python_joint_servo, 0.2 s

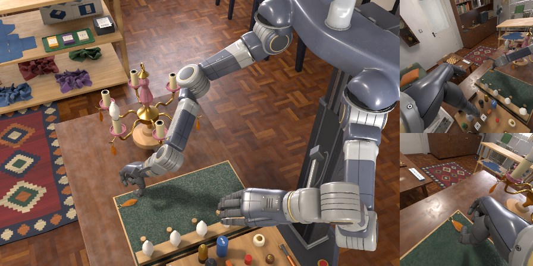R joints 9 61 -85 53 22 -82 133, 647 -128 63, 33 11 -94, 31 -95 0, 20, tips 17 23 107, 17 71 107, 6 44 74, -10 40 66, -21 39 59. L joints 50 71 -19 79 84 -111 -6, 487 310 432, -7 -41 -91, -85 50 -16, 96, tips 15 12 123, 21 -106 124, 4 -106 125, -13 -107 122, -28 -104 102. Torso joints 647. Base. Camera 830 738 1217, -32 -62 -72, -89 45 0
right.servo_j([0.159, 1.070, -1.491, 0.927, 0.383, -1.431, 2.320])
right.gripper.move(0.020)
right.move_thumb(0.017, 0.023, 0.107)
right.move_index(0.017, 0.071, 0.107)
right.move_middle(0.006, 0.044, 0.074)
right.move_ring(-0.010, 0.040, 0.066)
right.move_little(-0.021, 0.039, 0.059)
left.servo_j([0.877, 1.233, -0.330, 1.385, 1.471, -1.942, -0.110])
left.gripper.move(0.096)
left.move_thumb(0.015, 0.012, 0.123)
left.move_index(0.021, -0.106, 0.124)
left.move_middle(0.004, -0.106, 0.125)
left.move_ring(-0.013, -0.107, 0.122)
left.move_little(-0.028, -0.104, 0.102)
torso.move(0.647)
base.move(0.000, 0.000, 0.000)

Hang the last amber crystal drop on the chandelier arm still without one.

right.servo_j([0.054, 1.031, -1.460, 0.750, 0.355, -1.364, 2.406])
left.servo_j([0.877, 1.231, -0.331, 1.386, 1.471, -1.942, -0.110])
